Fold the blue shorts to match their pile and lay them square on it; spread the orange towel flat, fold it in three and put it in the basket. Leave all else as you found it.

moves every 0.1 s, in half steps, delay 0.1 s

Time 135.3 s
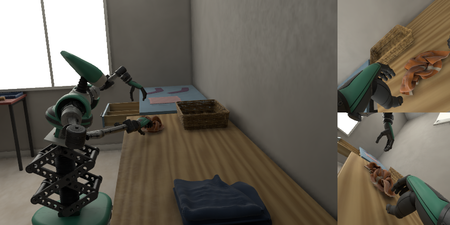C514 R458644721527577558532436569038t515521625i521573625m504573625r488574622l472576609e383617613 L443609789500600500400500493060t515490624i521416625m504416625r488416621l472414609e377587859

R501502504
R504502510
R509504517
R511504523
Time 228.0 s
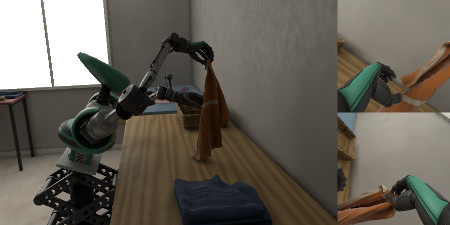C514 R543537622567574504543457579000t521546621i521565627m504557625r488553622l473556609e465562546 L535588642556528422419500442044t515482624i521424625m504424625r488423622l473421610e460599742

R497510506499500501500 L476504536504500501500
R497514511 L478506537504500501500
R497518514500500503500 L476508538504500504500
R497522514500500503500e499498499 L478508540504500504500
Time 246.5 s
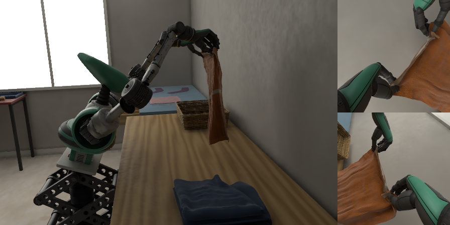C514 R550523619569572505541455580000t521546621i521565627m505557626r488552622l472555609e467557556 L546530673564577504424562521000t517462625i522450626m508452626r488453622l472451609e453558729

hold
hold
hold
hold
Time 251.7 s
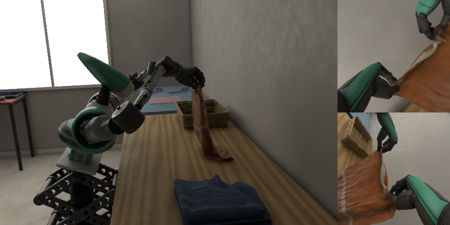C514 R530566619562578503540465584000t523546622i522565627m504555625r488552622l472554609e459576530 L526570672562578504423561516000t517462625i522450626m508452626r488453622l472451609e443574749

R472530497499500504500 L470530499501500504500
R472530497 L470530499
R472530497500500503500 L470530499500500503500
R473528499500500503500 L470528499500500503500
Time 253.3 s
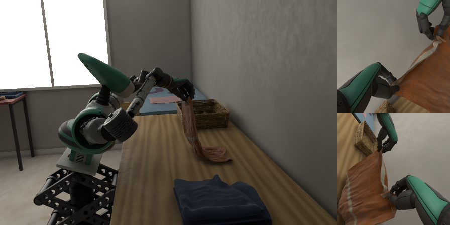C514 R519578618558581503542467585000t523546622i522565627m504555625r488552622l472554609e453580524 L514582671559580504420558516000t517462625i522450626m508452626r488453622l472451609e440578753

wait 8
R503498500 L501500501e496496501 B499500500
R506498500 L504500501e499496499 B498500500
R506498500 L507498501e500498500 B496500500
R508500500 L508498500e503498497 B495500500
R511500500 L513498501 B493500500
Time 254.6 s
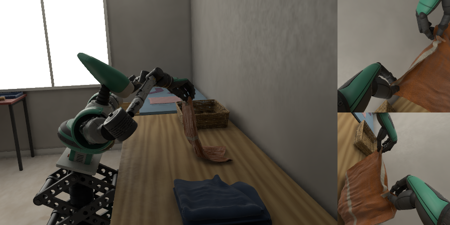C514 R520578618558581503542467585000t523546622i522565627m504555625r488552622l472554609e453579524 L515582671559581504420558516000t517462625i522450626m508452626r488453622l472451609e439577752

R514498500 L513498501 B493500500
R516498501 L516500501 B492500500
R518500501 L518500501 B491500500
R521500501 L521500501 B489500500
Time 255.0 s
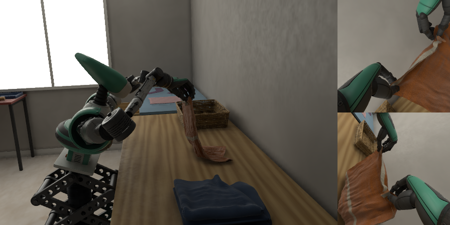C514 R520578618558581503542467585000t523546622i522565627m504555625r488552622l472554609e451579525 L515582671559581504420558516000t517462625i522450626m508452626r488453622l472451609e437577751

R520498500 L521498501 B488500500
R521498501 L523498503 B487500501
R527500501 L525498503 B487500501
R530500501 L528500503 B486501500
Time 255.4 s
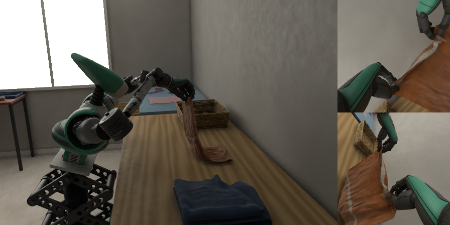C514 R519578618558581503542467585000t523546622i522565627m504555625r488552622l472554609e449579526 L515582671559581504420558516000t517462625i522450626m508452626r488453622l472451609e434577750

R530500501 L530500501 B485501500
R530500501 L530500501 B484500500
R530498501 L528496503 B484500501
R531498500 L533498501e508494491 B483500500
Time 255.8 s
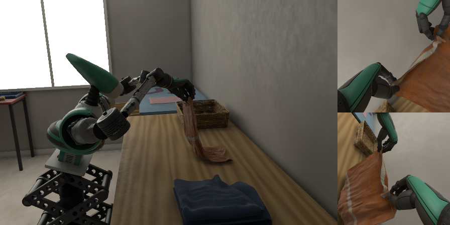C514 R520578619558581503542467585000t523546622i522565627m504555625r488552622l472554609e445579529 L515582671559581504420558516000t517462625i522450626m508452626r488453622l472451609e430578748

R534500503 L534500503 B483500500
R534498503 L533498504 B483500500
R534500503 L534498503 B482500501
R535500501e510494513 L537500503 B482500500
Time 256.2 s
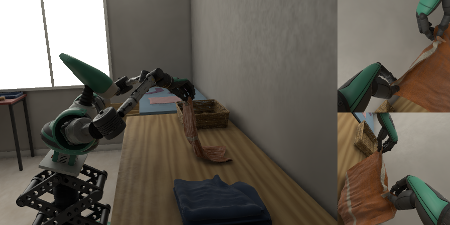C514 R520578619558581503542467585000t523546622i522565627m504555625r488552622l472554609e441579532 L515582671559581504420558516000t517462625i522450626m508452626r488453622l472451609e425578746

R534498503 L535498504 B482500500
R534494500 L534496503 B482501500
R535502501 L535500501 B482501501
R535500501 L534500503 B482500500
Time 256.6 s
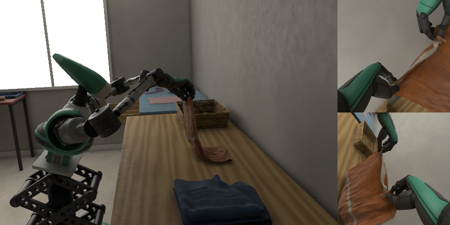C514 R520578619558581503542467585000t523546622i522565627m504555625r488552622l472554609e437578534 L515582671559581504420558516000t517462625i522450626m508452626r488453622l472451609e421578743

R534498503 L534498503 B483500500
R534498500 L533498501 B483500500
R533498501 L533498501 B483500501
R531500503 L533500504 B483500501
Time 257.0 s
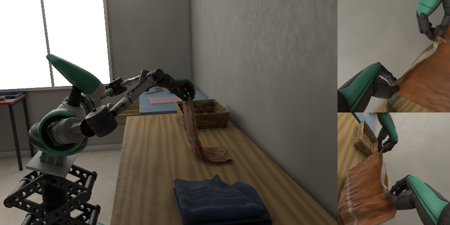C514 R520578619558581503542467585000t523546622i522565627m504555625r488552622l472554609e433579538 L515582671559581504420558516000t517462625i522450626m508452626r488453622l472451609e416578740

R528498503 L530498504e510496487 B484500500
R530498501e510496518 L528498503e508494489 B485500500
R530500501 L527500501 B486500500
R525496500 L527496501500500500500 B487501500
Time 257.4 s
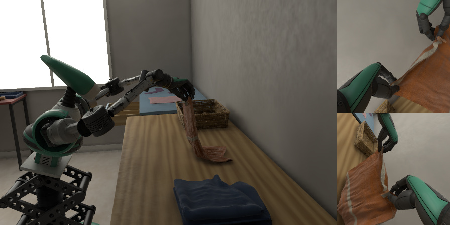C514 R520578619558581503542467585000t523546622i522565627m504555625r488552622l472554609e430579541 L515583672559581504420558515000t517462625i522450626m508452626r488453622l472451609e413578737

R523500503 L523500503 B488501500
R521500501 L523500503 B488500500
R520500503 L520500503 B489500501
R518500498 L518498498 B491500500
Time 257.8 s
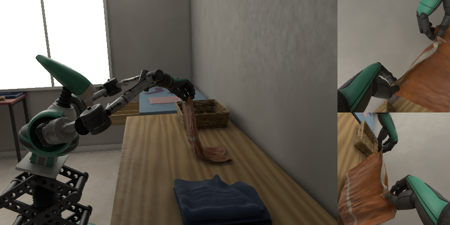C514 R520578619558581503542467585000t523546622i522565627m504555625r488552622l472554609e426579545 L515583672559581504420558515000t517462625i522450626m508452626r488453622l472451609e409578734

R517498500 L516496501 B492500500
R514500503 L514500503 B493500500
R511500500 L511500500 B494500501
R508496500 L507498501 B495500500
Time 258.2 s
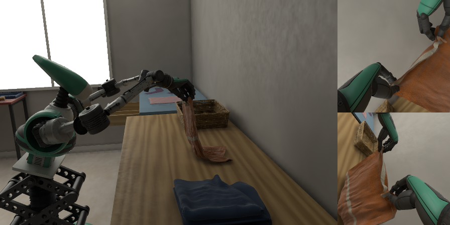C514 R520578619558581503542466585000t523546622i522565627m504555625r488552622l472554609e425579547 L515582672559581504420558515000t517462625i522450626m508452626r488453622l472451609e408578732

R507498501 L507500501 B496500500
B497500500
R501498499 L503498500
hold
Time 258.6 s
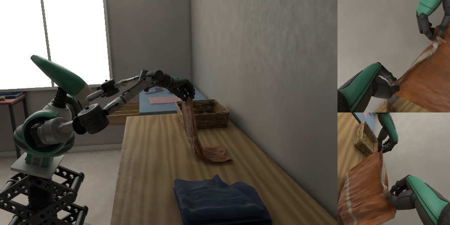C514 R520578620559581503541466585000t523546622i522565627m504555625r488552622l472554609e424579548 L515582672559581504420558515000t517462625i522450626m508452626r488453622l472451609e407578732

hold
R500500500 L499500501
hold
hold
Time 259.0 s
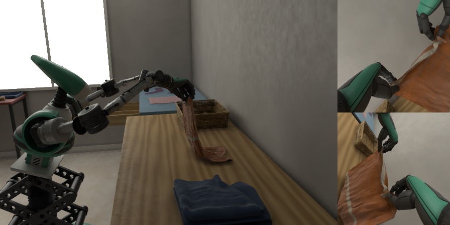C514 R520578619559581503541466585000t523546622i522565627m504555625r488552622l472554609e424579548 L515582672559581504420558515000t517462625i522450626m508452626r488453622l472451609e407578732

hold
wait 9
R494504500 L494504500
R489510500 L489510497
R482516499500500503500 L482516499500500503500
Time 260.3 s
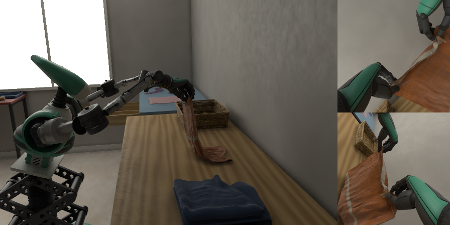C514 R519579620559581503541466585000t523546622i522565627m504555625r488552622l472554609e424579547 L514583672559581504420558515000t517462625i522450626m508452626r488453622l472451609e407579732

R477520497 L477520497501502504500
R475526497499500504500 L472524497501502504500
R470530499499500504500 L469528497501502504500
R470530499500500506500 L469530497500502506500
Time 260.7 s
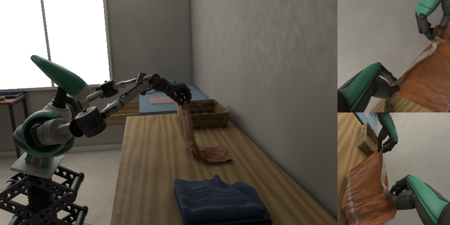C514 R515584619557582503542467585000t523546622i522565627m504555625r488552622l472554609e422581543 L509588671557582504419556516000t517462625i522450626m508452626r488453622l472451609e405580734

R470530499500500506500 L469530497
R470530499 L470528496501502504500
R469530497499500504500 L470528496501502504500
R469530497500500506500 L469528497500502506500
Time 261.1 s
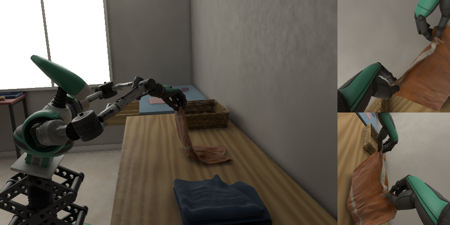C514 R508591619554584503543469585000t523546622i522565627m504555625r488552622l472554609e419583537 L502595670554584504417553518000t517462625i522450626m508452626r488453622l472451609e403583739

R472530497500500506500 L469530497500502506500e487500513
R470530499e486504480 L469530497500502506500
R470530499499500504500e484504479 L470530496501502504500
R470528499500500506500e487502485 L470528499501502504500
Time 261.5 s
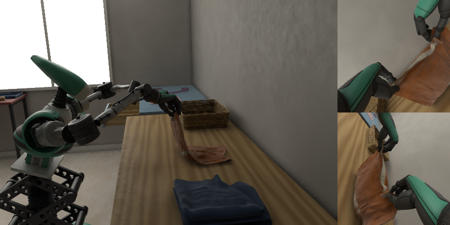C514 R502597618552585503544470585000t523546622i522565627m504555625r488552622l472554609e416585533 L496601670552585503416551519000t517462625i522450626m508451626r488453622l472451609e400584742

R472534500 L470532499501502507500
R472524497500498503500 L470524499
R469534497500498506500 L467534496500500506500
R472532497500500506500 L470530496500502506500
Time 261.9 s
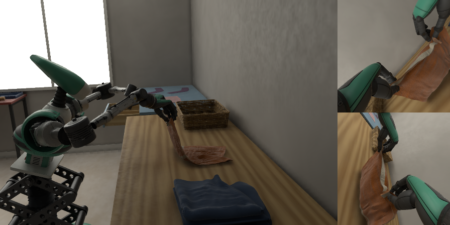C514 R496603618549587503544472585000t523546622i522565627m504555624r488551622l472554609e414586530 L490607669549587503414548520000t517462625i522450626m508451626r488453622l472451609e398585743

R472532500500500506500 L472530497500502506500
R470530499499500504500 L470528499501502504500
R470528499499500504500 L470528499501502504500
R472530497499500504500 L470528499501502504500
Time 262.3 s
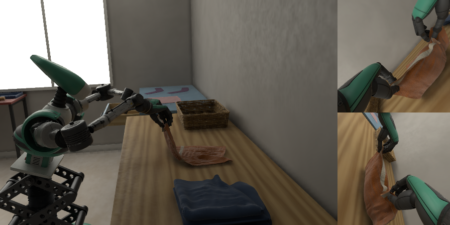C514 R490610618547588503545473585000t523546622i522565627m504555624r488551622l472554609e412589527 L484613669546588503413545521000t517462625i522450626m508451626r488453622l472451609e396587746

R472532497500500506500 L470530499500502506500
R472532497500500506500 L470530499501502507500
R472530497499500507500 L470530499501502507500
R473530499499500507500 L470528499501502507500
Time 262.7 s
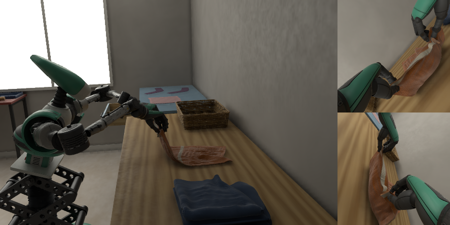C514 R484617617543590503546475585000t523546622i522565627m504555624r488551622l472554609e409591524 L477620668542591503412541523000t517462625i522450626m508451626r488453622l472451609e394590748

R473532499500500508500 L470530499501502507500
R472532500500500508500 L470530499500502508500
R472532497499500507500e489504489 L472530497500504508500
R472532497499500507500e487502490 L472528497501504507500e493504507
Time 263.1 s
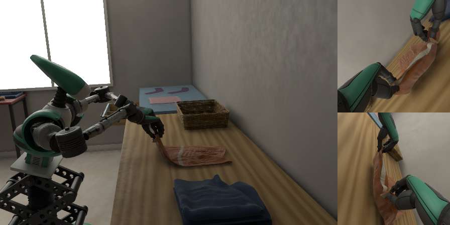C514 R478624617538593502548478585000t523546622i522564627m504554624r488551622l472554609e407593522 L471626668538593502410536524000t517462625i522450626m508451626r488453622l472451609e392592750

R472530497499500507500 L470528499501502507500e492500506
R473530499499500507500 L470526499500502506500
R473532499499500507500 L470530499500502508500
R473532499500500508500 L472530500500504508500
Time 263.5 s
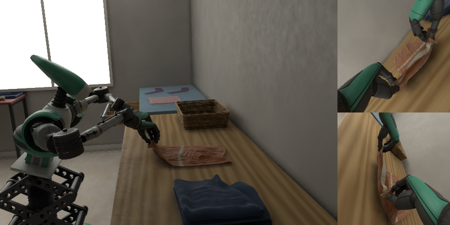C514 R473630617534594502549481585000t523546622i522564627m504554624r488551622l472554609e406594521 L466632667534594502409532526000t517462625i522450626m508451626r488453622l472451609e390592751

R473532499500500508500 L473530499501504507500
R472532497499500507500 L472530497501502507500
R472532497499500507500 L470528499501502507500
R473532499500500508500 L470528499500504508500
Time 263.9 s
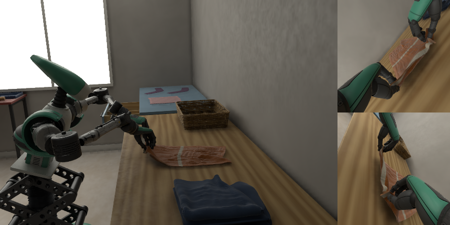C514 R466638616528596501550484585000t523546622i522564627m504554624r488551622l472554609e404596519 L459639667528596502408527528000t517462625i522450626m508451626r488453622l472451609e389595752

R475532500500500511500 L473528499500504511500
R476530499499500510500 L476526499500504511500
R477526497499500510500 L479524499501504510500
R482520499499500507500 L482518499500504508500m497511494
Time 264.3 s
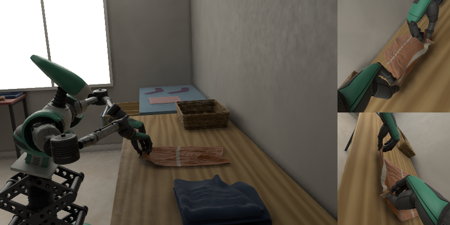C514 R462644616523597501551487585000t523545622i522564627m504554624r488551622l472554609e403598518 L454644667522597501407521530000t517462625i522450626m508451626r488453622l472451609e387596753

R487514499500500506500 L486512500500502506500
L492506500
R497502500
R500500500
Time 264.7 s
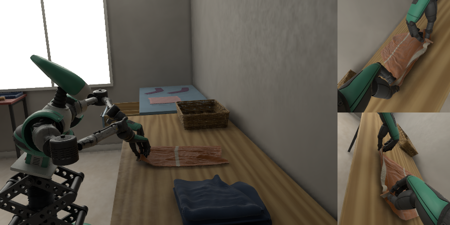C514 R459646616519598501551489585000t523545622i523564627m504554624r488551622l472554609e402599518 L452647666519598501407518531000t516462625i521450626m507451626r488453622l472451609e387597753

hold
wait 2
R499500499t496522488i497478492m500495498r500501500l500501500 L500500500t502469485i498518492m498509495r500498500l499498501
R497502497t494506496i498488496m500503500r499508500l499507501 L499502501t500486494i499503498m498498498r500493500l498491501
R497504494t493486501i499500498m500512501r500512500l499513500 Lt499507499i500488501m499487500r499483500l499481501
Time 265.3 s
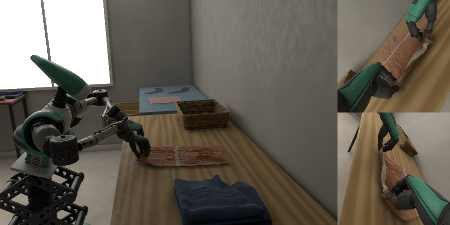C514 R459646616519598501551489585000t522545622i520564627m504554624r487554622l472556610e402599518 L452647666519598501407518531000t516462625i520450626m504451625r488451622l471448610e387597753

R497504494t493480502i501505499m500513501r500515500l500514500 Lt499514500i501481500m500483500r500481501l501480500
R497504494t493480502i501506499m500513501r500511500l501510499 L499500501t499516500i500482498m500486500r500488500l502487499
Rt497488501m500506500l501506500 L499502501t500510501i500489499m500490500r500492499
R497502497t499497500m500502500 Lt500503500i500497500m500495500r500496499
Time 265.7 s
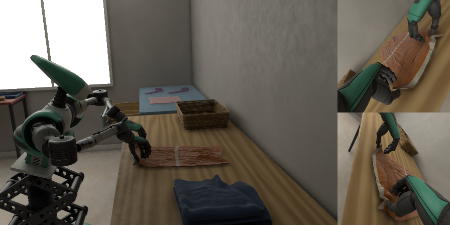C514 R459647615519598501551489585031t514523624i521569625m504570625r487569622l472570609e401599517 L451647667519598501407518531030t515476624i521430625m504433625r487433622l473429609e386597753

R497502497r500501500l500502500 L499500501l500499500
R497500494t501495500i500506500m500506500r500507500l500507500 Lt500504500i500495500m500494500r500494500l500494500
R497500494t501489500i500511500m500512500r500511500l500510500 L497500500t500510500i500489500m500489500r500489500l500491500
R496498496t500487500i499513500m500513500r500512500l501511500 Lt500513500i500487500m500487500r500487500l500486500
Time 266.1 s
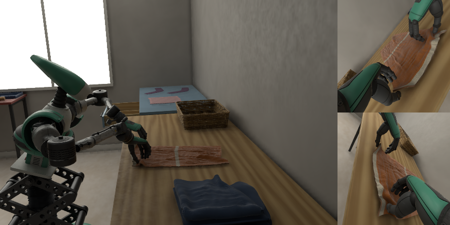C514 R458648614519598501551489585037t515521624i522573625m504573625r487574622l472576610e400599517 L451647667519598501407518531037t515479624i521427625m504427625r487427622l473425609e386597753

R496500496t500491500r500509500 L499500501m500491500l500490500
R499498496i500504500l500505500 L499498501r500495500
R499498496 L499498501
R497498494 L499498501
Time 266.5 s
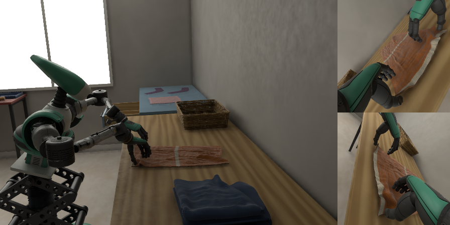C514 R458648613519598501551489585059t515510624i521584625m504584625r487585622l473587610e399600516 L451647667519598501407518531059t515490624i521416625m504416625r487415622l473413609e386597754

R496498496 L499498501
R496498496
R496498496 L499496501
R497498494
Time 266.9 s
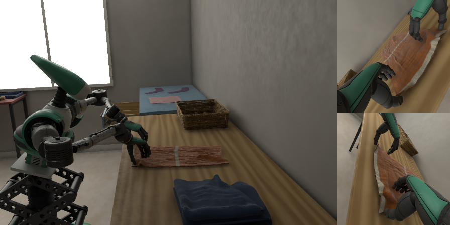C514 R457647612519598501551489585059t515510624i521584625m504584625r487585622l473587610e398600515 L451647667519598501407518531059t515490624i521416625m504416625r487415622l473413609e386597754

R497498494 L499496501
R497498497
hold
hold
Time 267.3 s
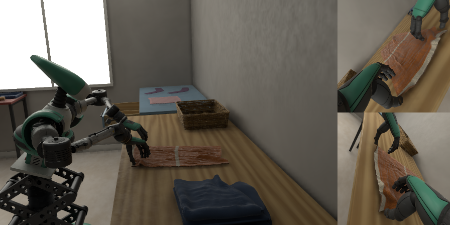C514 R457647611519598501551489585059t515510624i521584625m504584625r487585622l473587610e397600515 L451647668519598501407518531059t515490624i521416625m504416625r487415622l473413609e385597754

hold
R500484500 L500484500
R500468500 L501468499e499482501
R500452500e500480500 L501452499e499474499
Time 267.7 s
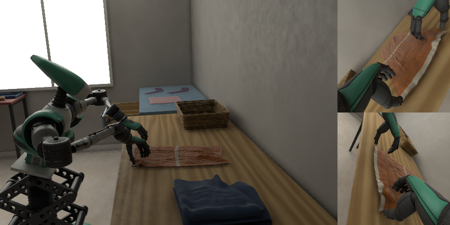C514 R457645611519598501551489585059t515510624i521584625m504584625r487585622l473587610e397599515 L451645668519598501407518531059t515490624i521416625m504416625r487415622l473413609e385597754

R499444499500502500500 L504444499
R503440497501514501500 L508442500500496503500
R506446497503526506500 L511446503500494506500
R513450496503532506500 L516450504499492507500
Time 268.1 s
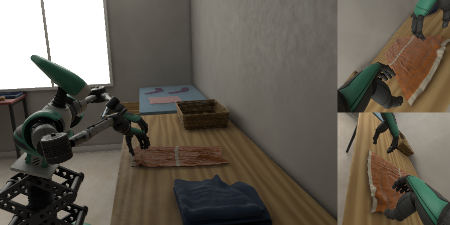C514 R457633611518598501559489580059t515510624i521584625m504584625r487585622l473587610e398595515 L452632668517598502406516529059t515490624i521416625m504416625r487415622l473413609e386591753

R517450491503532506500 L520452508499492507500
R521452487503532506500 L523454511499490507500
R528454483501532507500 L524454513499490507500
R534456480501532507500 L530456515499492507500
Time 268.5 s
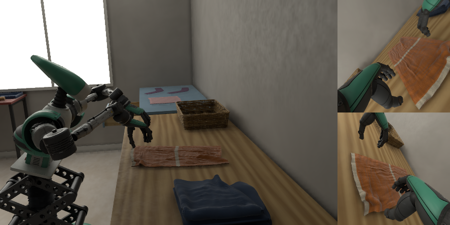C514 R461624609514599499574490567059t515510624i521584625m504584625r487585622l473587610e399592517 L456624670513599501404512524059t515490624i521416625m504416625r487415622l473413609e388588751

R539458477503532506500 L534460517499492504500e510480490
R545462474503532506500 L538464521499492504500e510482490
R548466471503532506500 L540466522500490506500e513486490
R552470467503534506500 L543470525499490507500e517490489
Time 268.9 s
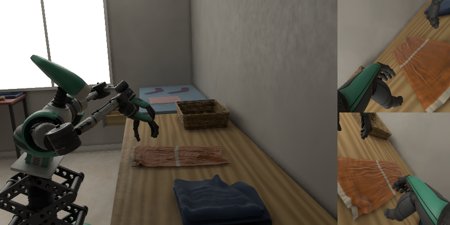C514 R470615603508600499589494545059t515510624i521584625m504584625r487585622l473587610e404588520 L464615674508600501402508517059t515490624i521416625m504416625r487415622l473413609e391584749

R558474464503534506500 L545474525499492507500e517490489
R563478461501532504500 L550478529499492507500e517492489
R566482461501530504500 L551482531500492506500e520494486
R565486460501530504500 L551488531499492504500e518496487
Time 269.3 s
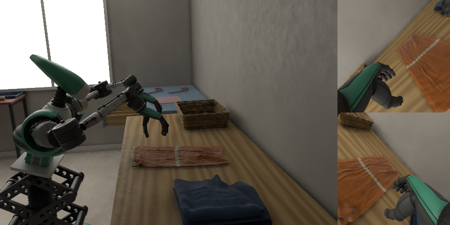C514 R481611596504600499596497526059t515510624i521584625m504584625r487585622l473587610e407586523 L473611679503600501401503512059t515490624i521416625m504416625r487415622l473413609e393583746

R561490461501528504500 L548492528499492504500e518496487
R549494470501522504500 L540494522500494503500e515496487
R535498479500514503500 L528496517500496503500e513498490
R518498487500508500500 L516498510e506500497
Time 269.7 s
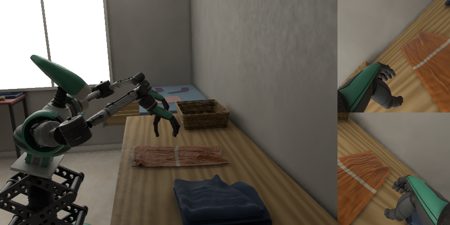C514 R494610589499600500600501508059t515510624i521584625m504584625r487585622l473587610e412584528 L483610685499600500400499507059t515490624i521416625m504416625r487415622l473413609e397582743

Le501498499
hold
hold
R492506506501496499500t500498500i500502500m500502500r500502500l500502500 L493506496500500497500t500502500i500498500m500498500r500498500l500498500
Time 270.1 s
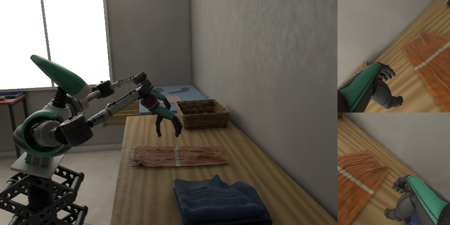C514 R495609588500600500600500506059t515510624i521584625m504584625r487585622l473587610e412584529 L483609685500600500400500506059t515490624i521416625m504416625r487415622l473413609e398581743

R485514513500494497500t500492500i500508500m500508500r500507500l500507498 L489512492500502497500t500508500i500492500m500492500r500493500l500493498
R476520521501490496500t500487500i500513500m500513500r500513500l500510496 L482520487500504494500t500513500i500487500m500487500r500488500l500490497
R469526526501488493500t500484500i500513501m500516500r501513499l500510496 L476526485499504493500t500516500i500487501m500484500r500486500l500489495
R463532529503486491500t500488499i500512499m500513500r500512499l500507497 L472532480497506492500t500513499i500488499m500488500l499491496
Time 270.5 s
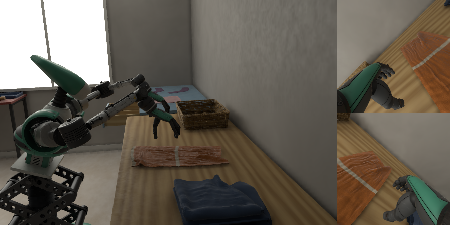C514 R490613592503600501599497513086t515496625i521598626m504597625r487597622l473595607e410586526 L480614683503600500400503508086t515504625i521402626m504403626r487403622l473402606e395583745

R461534534503484491500l499507497e481508482 L470534479499506490500m500493500r500492500
R459536536503484491500r500504500l499505497 L469536478500506492500
R458536534503484491500t500499500 L469536478499508490500
R458538534503484491500 L469536478497508492500
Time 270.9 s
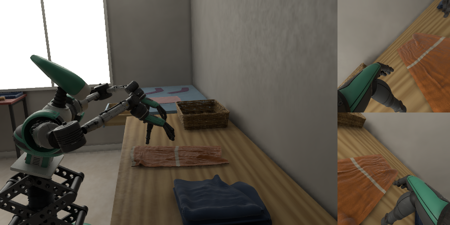C514 R482621599510599503597490523096t515490624i521600626m504605625r487605621l472600604e406589522 L474621678510599499401510513096t515511624i521396625m504396626r487395622l472397603e392587749

R458538534503484491500 L467538479497508492500
R459536536503482491500 L469536478499506490500
R459536536503482491500 L469538478500506492500
R458536534503484491500 L469536478500506492500
